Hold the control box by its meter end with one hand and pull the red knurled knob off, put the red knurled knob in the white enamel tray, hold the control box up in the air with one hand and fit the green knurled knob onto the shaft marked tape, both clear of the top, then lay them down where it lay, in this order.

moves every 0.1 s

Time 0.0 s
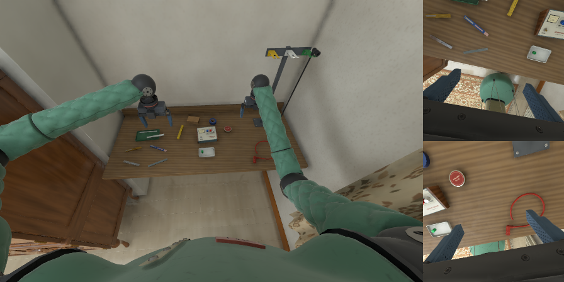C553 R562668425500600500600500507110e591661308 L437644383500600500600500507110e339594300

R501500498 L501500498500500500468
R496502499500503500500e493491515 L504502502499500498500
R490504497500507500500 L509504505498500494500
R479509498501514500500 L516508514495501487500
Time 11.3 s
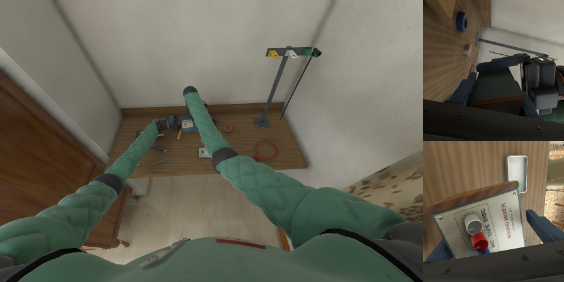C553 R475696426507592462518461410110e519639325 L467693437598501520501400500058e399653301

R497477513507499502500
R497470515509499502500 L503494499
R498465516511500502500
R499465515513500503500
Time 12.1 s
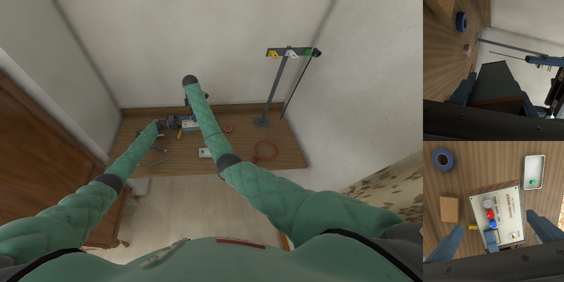C553 R475677434501600492520492402102e524646320 L467693437598501520501400500058e399653301

R505494501508500501460e506492511
R502498500503500501460
R501500500501500501460
hold
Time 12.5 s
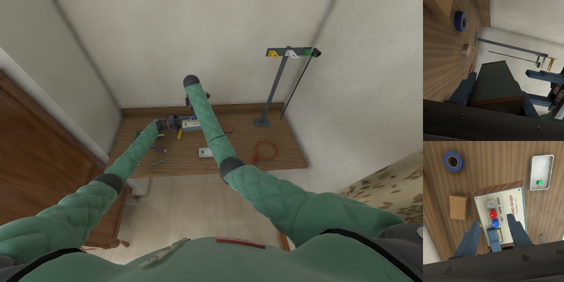C553 R476676435500600499520499402036e526648318 L467692437598501519501400499058e399653302

hold
hold
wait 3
R501500499
R501500498
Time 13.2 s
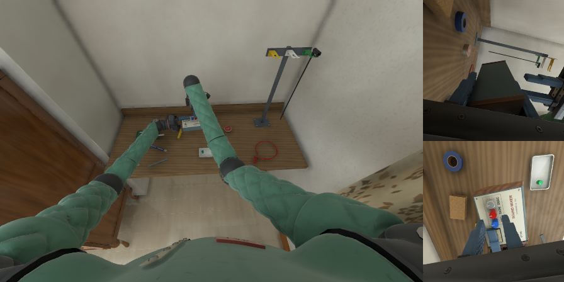C553 R476676435500600499520499402030e526649318 L467692437598501519501400500058e399653301

hold
hold
R501502499
R501505499
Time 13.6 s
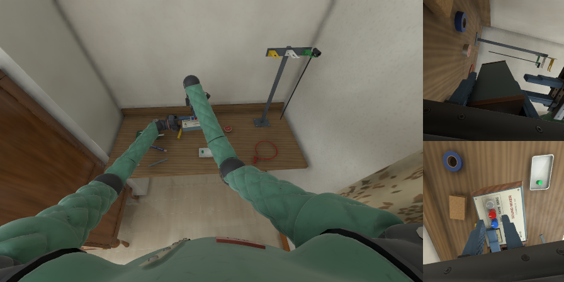C553 R476676435500600499520499402030e526649318 L467692437598501519501400500058e399653301

R502508500500501500500
R503510500500502501500
R503511500
R502511499
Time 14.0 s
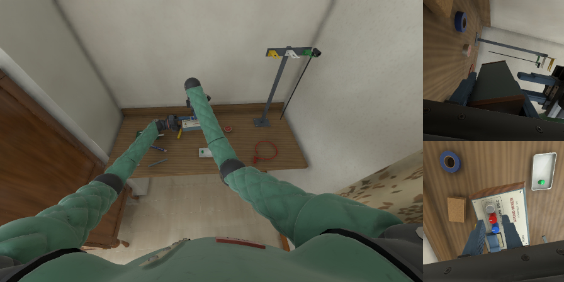C553 R476680435499600499518499402030e527650317 L467692437598501519501400500058e399653301

R501510499
R501510499
R501507500
R501504500
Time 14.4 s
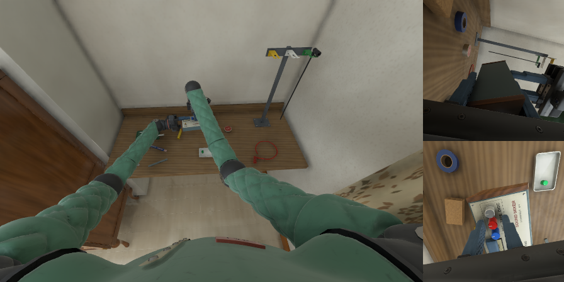C553 R476684435499600499518499402030e527650316 L467692437598501519501400500058e399653301

hold
hold
R501500499501500500470
hold
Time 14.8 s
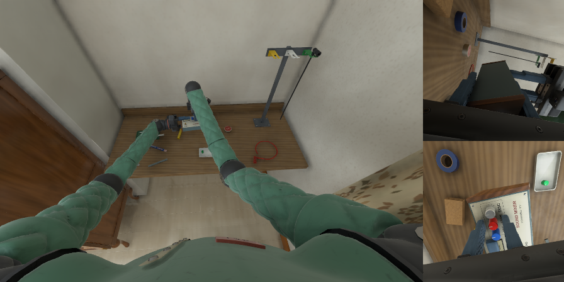C553 R476684435499600499518499402030e527650316 L467692437598501519501400500058e399653301

hold
hold
hold
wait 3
R501498499
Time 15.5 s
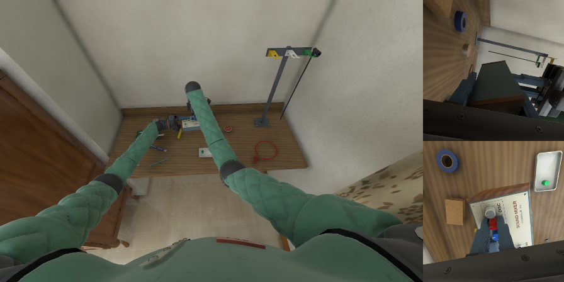C553 R476684435499600500518500402014e527651316 L467692437598501519501400499058e399653301

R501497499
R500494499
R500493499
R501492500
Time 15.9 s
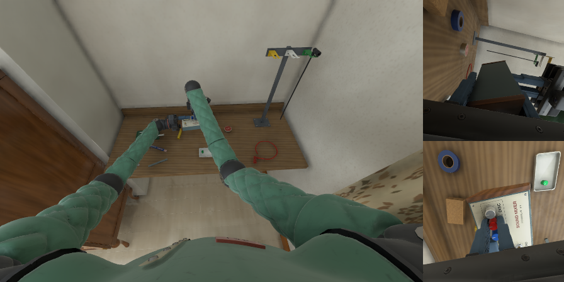C553 R476683435499600500518500402014e527650316 L467691437598499519499400499058e399653302

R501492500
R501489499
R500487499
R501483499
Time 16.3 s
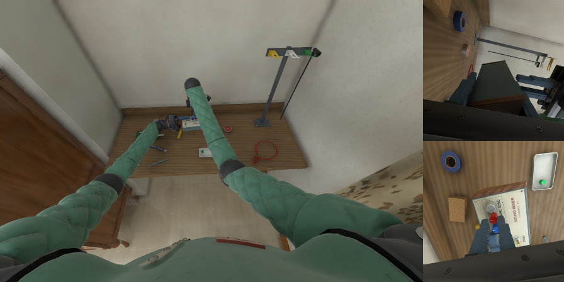C553 R476678435499600500518500402016e526650317 L467692437598501519501400499058e399653301

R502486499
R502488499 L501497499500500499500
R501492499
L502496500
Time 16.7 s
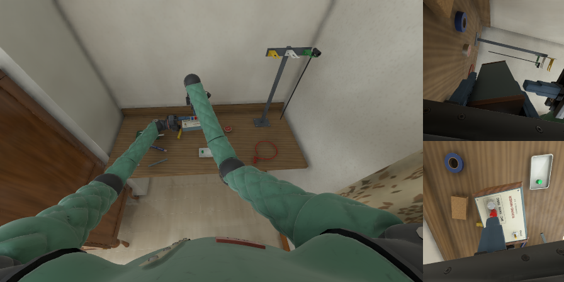C553 R476674435499600500518500402000e526649318 L467692437598500520501400500058e399653301

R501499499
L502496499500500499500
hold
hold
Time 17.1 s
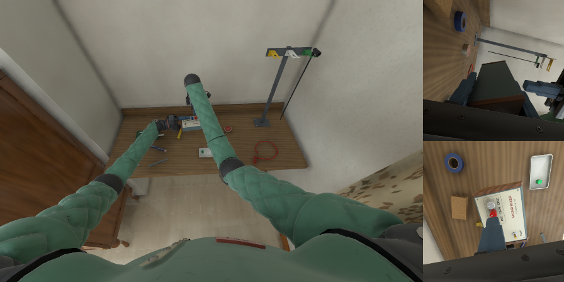C553 R476674435499600500518500402000e526649318 L467692437598500520500400500058e399653301

R502501497500500500530 L501497498
R501503498
R501504499 L501498499
R500504500
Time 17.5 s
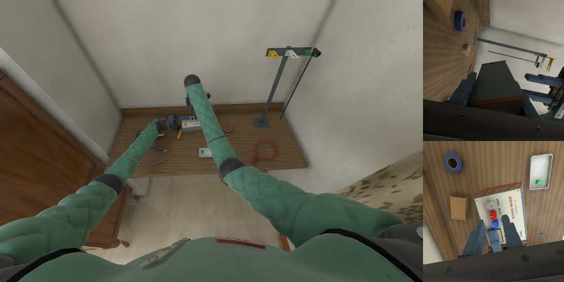C553 R476675435499600500518500402030e526649318 L467692437598500520500400500058e399653301

R501503500500501501500
hold
R501500499500500500500 L502497499
hold
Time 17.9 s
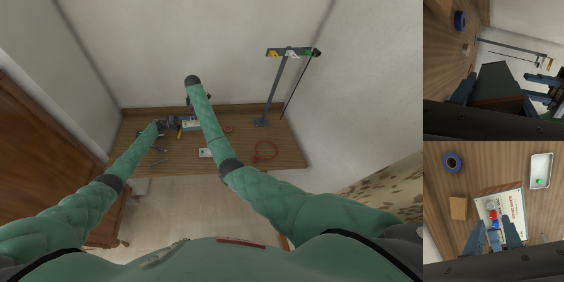C553 R476675435499600499518500402030e526649317 L467692437598500520500400500058e399653301

hold
R501502499
R501505499
R501508499
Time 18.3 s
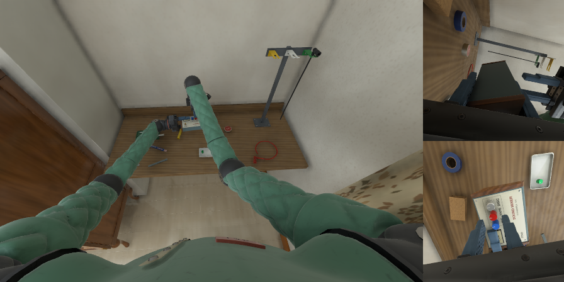C553 R476677435499600499518500402030e526649317 L467692437598500520500400500058e399653301

R501511499500499499500
R501512499
R501512499
R501510499
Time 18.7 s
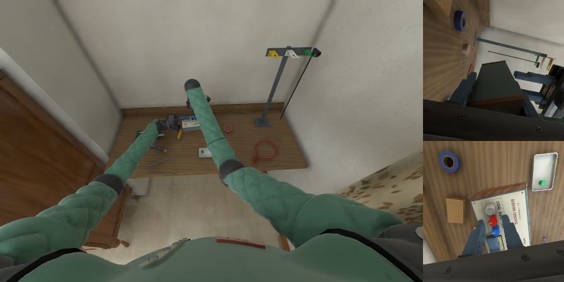C553 R476682435500600499519499402030e526650317 L467692437598500520500400500058e399653301

R501509499
R501507499
R501505499
hold
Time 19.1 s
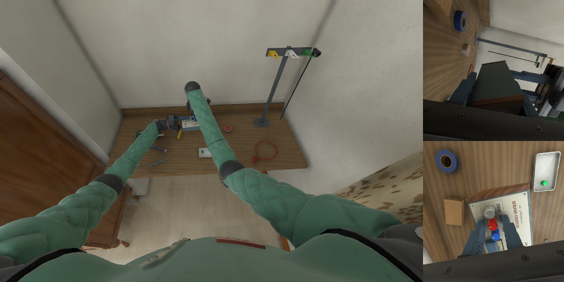C553 R476684435500600499519499402030e526650316 L467692437598500520500400500058e399653301

hold
R501499500500500500470
hold
hold
hold
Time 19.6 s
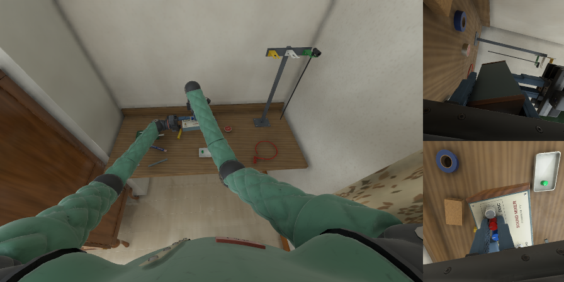C553 R476684435500600499519499402014e526650316 L467692437598500520500400500058e399653301

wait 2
R501499499
R501497499
R501494499
R501493499
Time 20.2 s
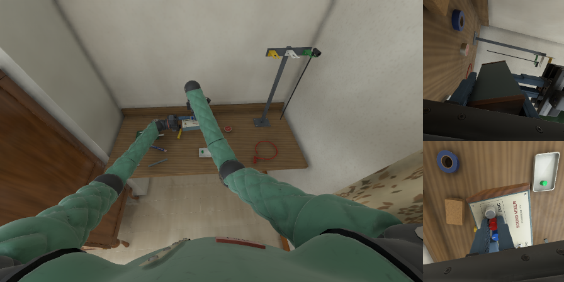C553 R476683435500600499518499402014e526650316 L467691437598499519499400499058e399653301

R500492499
R500491500
R501489500
R501487499
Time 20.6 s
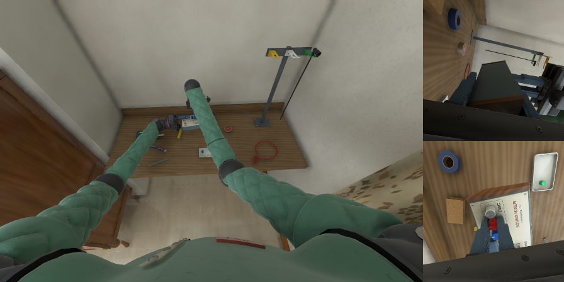C553 R476681435500600499519499402014e526650317 L467690437598497519497400499058e400653301

R501482499 L500506499
R501480499
R501487499
R501493499
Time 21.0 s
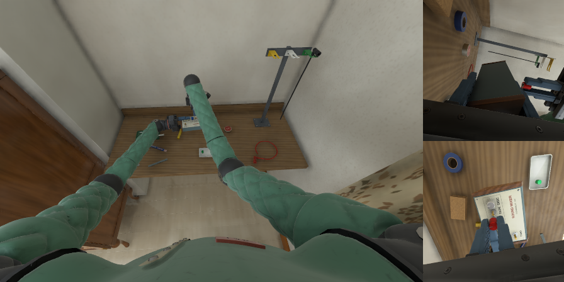C553 R476674435500600499519499402014e525649318 L467692437598500520500400500058e399653301

R501496499
hold
hold
hold
R505502493501497500500
